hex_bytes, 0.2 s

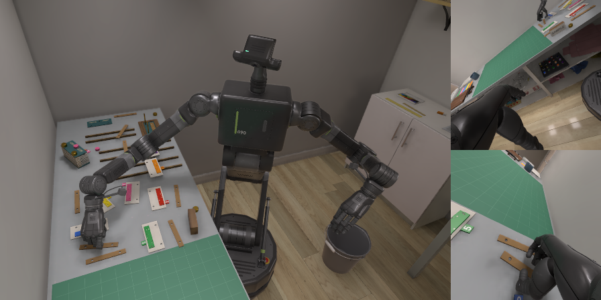R -402 968 664, 1 100 -2, 15 -2 -99, 14, tips 18 27 106, 18 67 108, 6 44 75, -10 40 66, -21 39 60. L 496 846 712, 0 100 0, 84 0 54, 96, tips 15 12 123, 21 -106 124, 4 -106 125, -13 -107 122, -28 -104 102. Base. Camera 1811, 4 61 80, 100 -6 0

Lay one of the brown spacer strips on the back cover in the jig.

8117F88C9800800800DBF800800800800800800800800800800800800800800800800800800800800800000800800800800800800800800800800800800800800800800800800
